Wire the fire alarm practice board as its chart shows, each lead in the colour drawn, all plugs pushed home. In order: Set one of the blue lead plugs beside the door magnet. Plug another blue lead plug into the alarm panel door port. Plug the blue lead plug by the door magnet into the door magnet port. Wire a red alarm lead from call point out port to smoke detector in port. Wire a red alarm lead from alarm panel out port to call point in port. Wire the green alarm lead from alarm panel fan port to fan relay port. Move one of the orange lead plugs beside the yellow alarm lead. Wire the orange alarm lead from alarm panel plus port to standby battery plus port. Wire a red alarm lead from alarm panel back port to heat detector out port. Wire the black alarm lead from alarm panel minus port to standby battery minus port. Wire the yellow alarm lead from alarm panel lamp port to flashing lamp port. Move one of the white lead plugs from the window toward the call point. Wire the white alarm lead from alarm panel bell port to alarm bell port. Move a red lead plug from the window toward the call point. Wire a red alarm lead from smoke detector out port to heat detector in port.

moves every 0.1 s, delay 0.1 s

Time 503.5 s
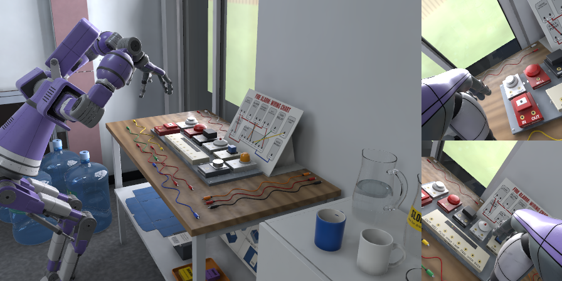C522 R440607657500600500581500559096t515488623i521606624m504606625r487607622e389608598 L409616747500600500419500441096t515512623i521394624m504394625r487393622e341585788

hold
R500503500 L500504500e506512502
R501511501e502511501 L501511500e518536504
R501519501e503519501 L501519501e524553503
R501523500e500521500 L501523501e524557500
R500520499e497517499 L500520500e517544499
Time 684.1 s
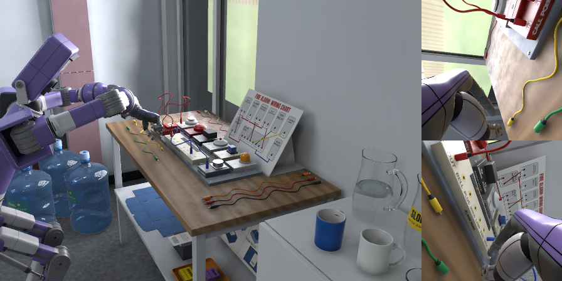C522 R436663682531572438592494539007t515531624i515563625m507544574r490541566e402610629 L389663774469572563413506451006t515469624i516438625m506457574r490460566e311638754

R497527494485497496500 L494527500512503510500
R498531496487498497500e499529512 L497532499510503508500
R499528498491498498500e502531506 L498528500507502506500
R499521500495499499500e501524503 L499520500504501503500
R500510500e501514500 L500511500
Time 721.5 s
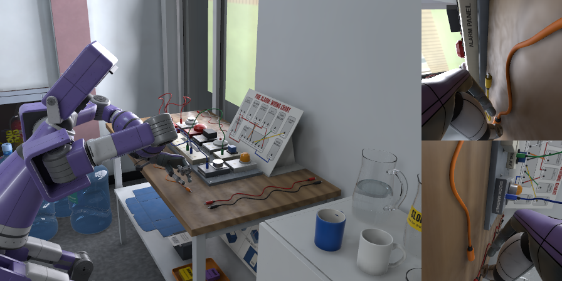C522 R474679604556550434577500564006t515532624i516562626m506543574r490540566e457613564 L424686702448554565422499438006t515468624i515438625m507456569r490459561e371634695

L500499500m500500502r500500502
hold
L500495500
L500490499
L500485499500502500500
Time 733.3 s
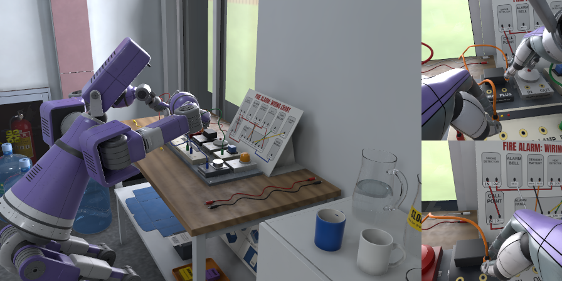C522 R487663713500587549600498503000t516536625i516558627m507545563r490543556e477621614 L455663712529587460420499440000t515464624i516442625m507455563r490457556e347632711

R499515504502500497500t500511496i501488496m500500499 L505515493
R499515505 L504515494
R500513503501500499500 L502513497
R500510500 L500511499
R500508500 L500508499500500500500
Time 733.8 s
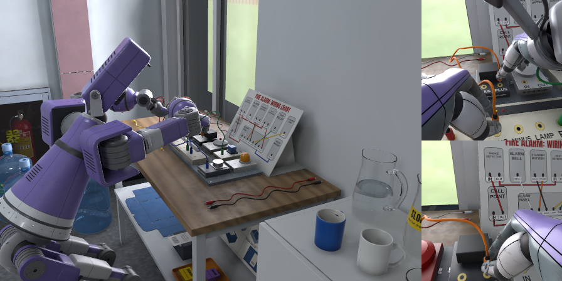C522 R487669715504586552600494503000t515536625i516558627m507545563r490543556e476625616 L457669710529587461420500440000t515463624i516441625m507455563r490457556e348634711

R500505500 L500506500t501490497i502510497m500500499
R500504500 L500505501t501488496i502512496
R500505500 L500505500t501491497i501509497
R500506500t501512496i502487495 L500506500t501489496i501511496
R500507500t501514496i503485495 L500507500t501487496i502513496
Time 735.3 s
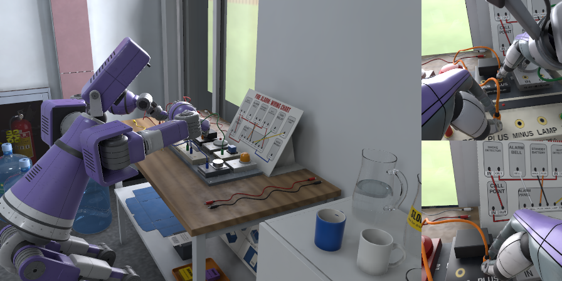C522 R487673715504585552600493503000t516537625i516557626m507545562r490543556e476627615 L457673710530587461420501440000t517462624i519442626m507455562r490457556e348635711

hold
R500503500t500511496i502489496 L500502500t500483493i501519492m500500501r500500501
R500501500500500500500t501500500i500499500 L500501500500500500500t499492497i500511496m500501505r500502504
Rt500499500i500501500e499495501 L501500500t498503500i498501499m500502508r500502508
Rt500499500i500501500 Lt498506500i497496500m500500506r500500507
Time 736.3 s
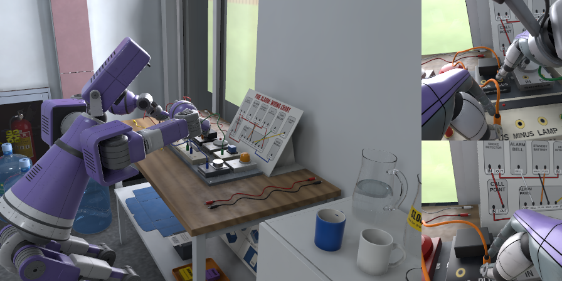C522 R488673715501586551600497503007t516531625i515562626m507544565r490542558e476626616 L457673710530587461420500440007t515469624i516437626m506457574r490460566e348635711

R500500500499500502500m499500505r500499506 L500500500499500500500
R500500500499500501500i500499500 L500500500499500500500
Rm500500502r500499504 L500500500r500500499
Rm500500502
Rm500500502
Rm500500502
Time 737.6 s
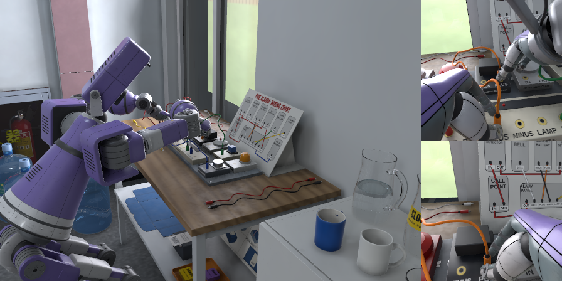C522 R487673715499587550600500503006t516531625i515562625m506543574r490540566e476626616 L457673710530587460420500440007t515469624i516437626m506457574r490460566e347636710

R501495500 L501496499
R501491501 L502492498r499500501
R501489502500499500500 L503491498
R500490502 L503492498r500500501
R501494501 L502495499r501500500
hold
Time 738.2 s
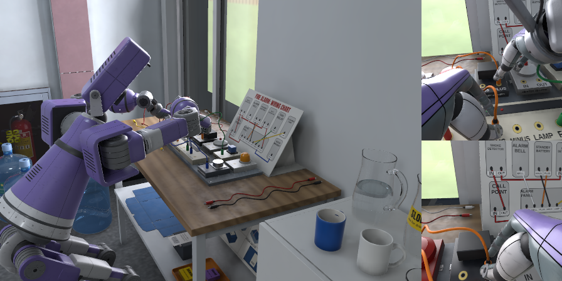C522 R488669716498587550600500504006t516531625i515562625m506543574r490540566e475625616 L458670709530586460420500440007t515469624i516437626m506457574r489460567e348635711

Lr500500499
hold
hold
hold
hold
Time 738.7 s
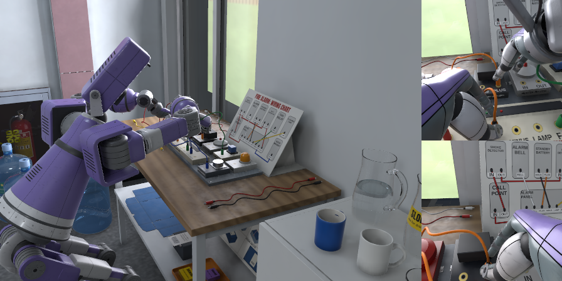C522 R488669716498587550600500504006t516531625i515562625m506543574r490540566e475625616 L458669709530586460420500440007t515469624i516437626m506457574r490460566e348634711

hold
Rt499506500i500495500 Lt500496500i500505500
hold
Rt500507500i501494500 Lt500496500i500506500
Rt500506500i501494500 Lt500496500i501506500
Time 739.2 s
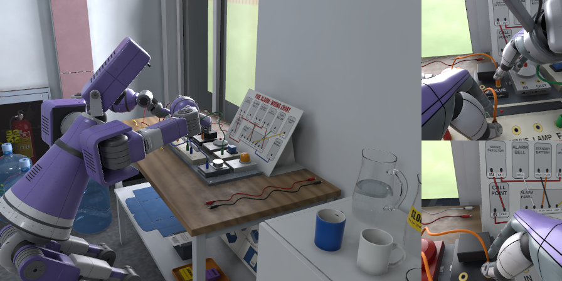C522 R488669716498587550600500504001t515536625i516559626m506543574r490540566e475625616 L458669709530586460420500440002t515466624i516441626m506457574r490460566e348635711

Rt500506499i501494500 Lt500496500i501506500
Rt500506498i500495498 Lt500496500i501505499
Rt500511497i501490497m500500498r500500498 Lt500496499i501507498
Rt501516495i502486495m500500497r500500497 Lt500491497i501511496m500500497r500500498
Rm500500497r500500497 Lt501488496i502514495r500500497
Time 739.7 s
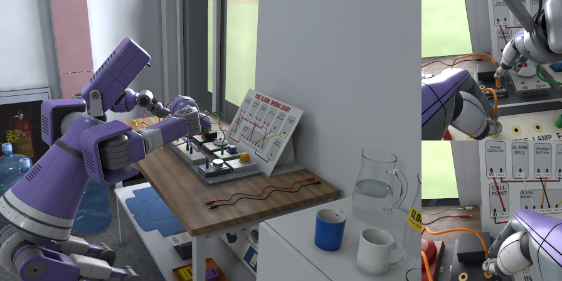C522 R488669716498587550600500504000t515539625i516556626m506544574r490540566e475624616 L458669709530586460420500440000t515463625i517446626m506457574r490460566e348634711

Rt501515495m500500497r500500497 Lm500500497r500500497
Rm500500497r500500497 Lm500500497r500500497
Rm500500497r500500497 Lt501488496m500500497r500500497
Lm500500497r500500497
Rm500500497r500501497
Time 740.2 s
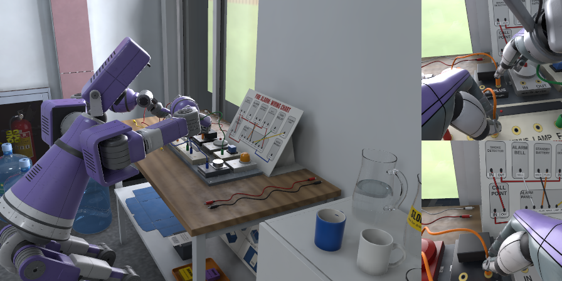C522 R488669716498587550600500504000t515540625i516556626m506544569r490540561e475624616 L458669709530586460420500440000t515463625i516447626m506457569r490460562e348634711

Lm500500497r500499497
R500502500t501518493i503482493m500500497r500501498 L500501500t501485495i503516494m500500497
R499504500t502519493m500500497r500501498 L498502501i503517493m500500497r500499498
R499506499i504481493m500501498 L498504502t501484494m500499498r500499499
R500508499r499501499 L499506502i502517493r500499499
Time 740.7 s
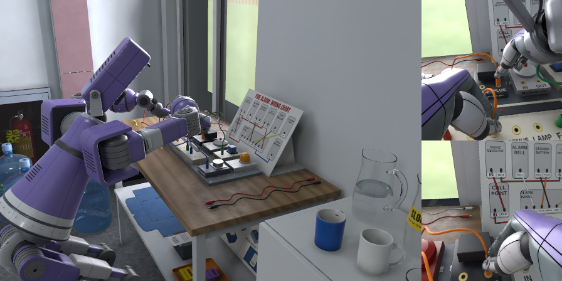C522 R488669716498587550600500504000t515541625i516556626m506544564r490542557e475625616 L458669709530586460420500440000t515463624i517447626m506457565r490459557e348635711

R500510500 L500508501t502483494i503517493m500499499r500499499
R501510501 L500510501r500499499
R501512501 L499512501
R501514501 L500514501
R501514501 L500515501
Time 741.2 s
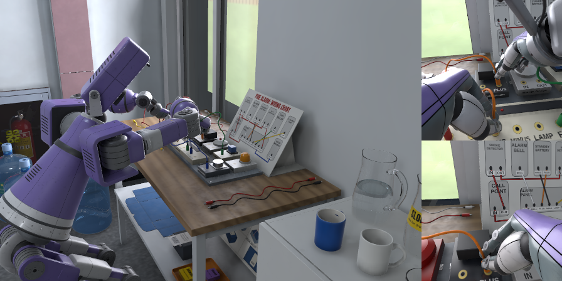C522 R487670715498586551600500504000t517542625i527554627m506545563r489543556e476626616 L457670709531586460420501440000t516463624i517448626m506455563r490457556e348635711

R502514501
hold
hold
R501507501499501500500t499516494i492484493 L500505500500500501500t500485495i502516494r500500501
R500502501500501500500t498506497i490492496m500499504r501499504 L500501500t500492497i501506497m500501504r500501504e498497500
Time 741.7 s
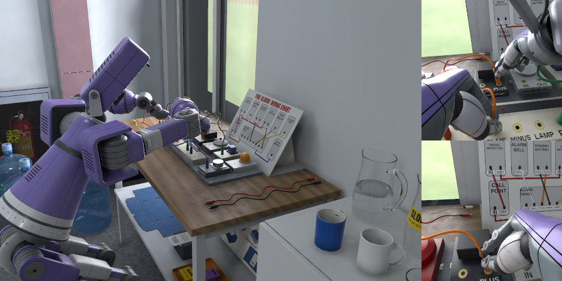C522 R487670715498586551600500504000t518542625i527554627m506545563r489543556e476626616 L457671709532586460420501440000t516463624i517447626m506455563r490457556e348636711

R500501501500500500500t498494499i491502498m500499509r501498508 L500501500500500500500t499502499i499495499m500502508r500501505e499496500
R501503500t500490500i495506499m500501508r500499507 Lt499506500i498491499m500500507r500503507
R501505499t500490500i498508499m500500506r500499506 L500502501t499506501i498491500m500500506r500502507
R501506500t500492500i498507500m500500503 L500503501500500501500m500500502
R501506500499501500500t500497500i499502500 L499504501t500502500i499498500m500500502
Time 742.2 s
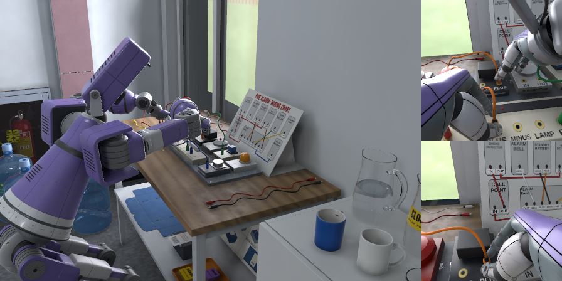C522 R487671715498586551600500503006t515532624i516562625m506544573r490540565e476626615 L457672709531586460420501440006t515468625i516438625m506456572r490460565e347635711

R501506500t500501500 L499504501500500501500m500500502
Rt500501500i500499500 L499503501
Rt500501500
Lt500499500
hold
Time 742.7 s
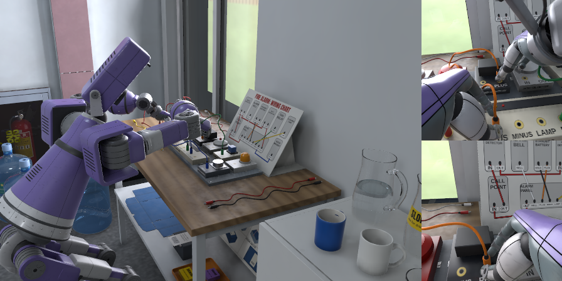C522 R487673715499586551600500503007t515531624i516563625m506544574r490540566e476627616 L457673710530587460420500440007t515469624i515438625m506457574r490460566e347635710

hold
R500496500
R500492501499500500500
R500490503
R499491503
R499495502500499500500
Re500495499
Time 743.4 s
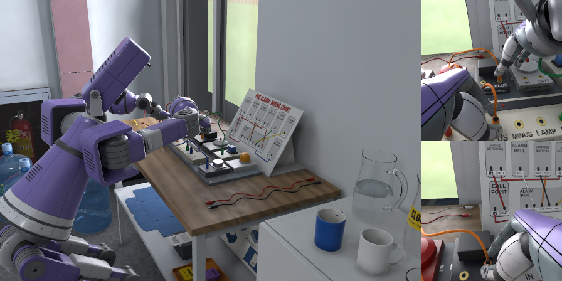C522 R487669716499587550600500503007t515531624i516563625m506544574r490540566e475626617 L457673710530587460420500440006t515468624i515438625m506457574r490460566e347635711

hold
R500499500
R500500500t500502500i500498500
Rt500504500i500496500
Rt500504500i500496500
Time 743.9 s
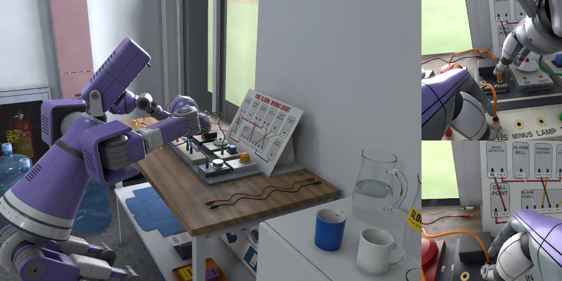C522 R487669716498587550600500503006t515532624i516562625m506544574r490540566e475624617 L457673710530587460420500440006t515468624i515438625m506457574r490460566e347635711

Rt500504500i501495500
Rt500504500i501495500
Rt500504500i501495500
Rt500504500
Rt500503499i500496499
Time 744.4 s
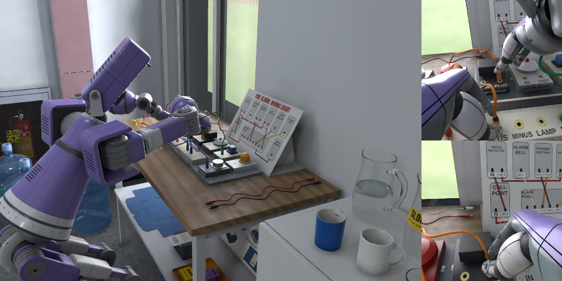C522 R487669716498587550600500503000t515537624i516556626m506544574r490540566e475624617 L457673710530587460420500440006t515468624i515438625m506457574r490460566e347635711

Rt500509497i501491497m500500498r500500498
Rt501513496i502486495m500500497r500500497
Rm500500497r500500497
Rm500500497r500500497
Rm500500497r500500497
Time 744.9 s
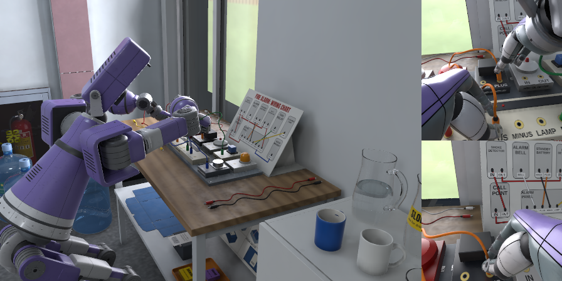C522 R487669716498587550600500503000t515539625i516554626m506544572r490540564e475624617 L457673710530587460420500440006t515468624i515438625m506457574r490460566e347635711

Rm500500497r500500497
hold
Rt501514495i503485495m500500497r500501497
R501503498t501516494i503483493m500500497
R502505496t501517494m500500497r500501498
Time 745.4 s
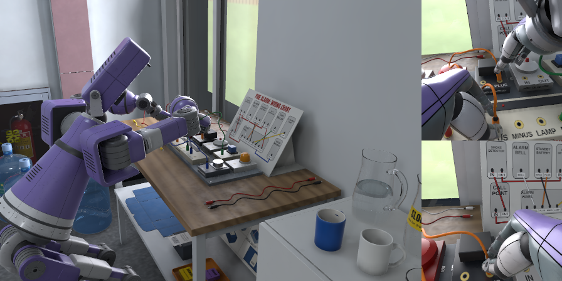C522 R487669716498587550600500503000t516539625i517554626m506544566r490541558e475624617 L457673710530587460420500440006t515468624i515438625m506457574r490460566e347635711

R501507497i502483493m500501497r500501498
R500509499499500501500
R500511500
R500513500r500501500
R500515500
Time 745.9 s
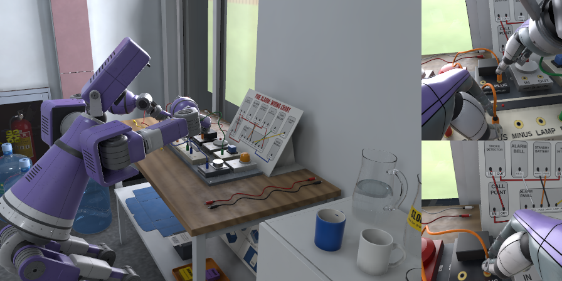C522 R488669715498586550600500504000t516539625i516554626m507545563r490542556e476625616 L457673710530587460420500440006t515468624i515438625m506457574r490460566e347635711

R500514500
hold
hold
R500512501
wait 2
R500510501t500511496i502489496m500500502r500499502
R500509500t499501498i500500498m500499504r500498506
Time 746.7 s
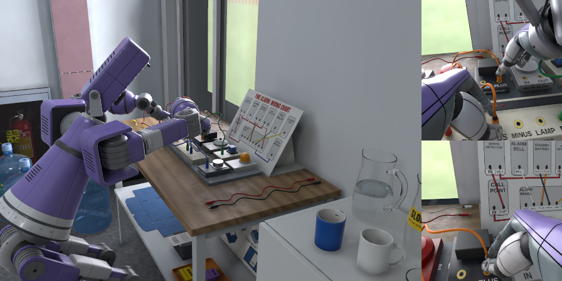C522 R488671715498586550600500504000t516539625i517554626m507545563r490543556e476626615 L457673709530587460420500440006t515468624i515438625m506457574r490460566e347635711

R500507501t499494500i499507500m500497508r500498508 L501500501
R500503501500500500500t498493500i498508500m500499508r500498507
R500498500t498493500i498508500r500500504 L500499500
R500494499i499504500m500500502r500500502 L499497501
R500489496t500499500i500501500m500500502 L498493503
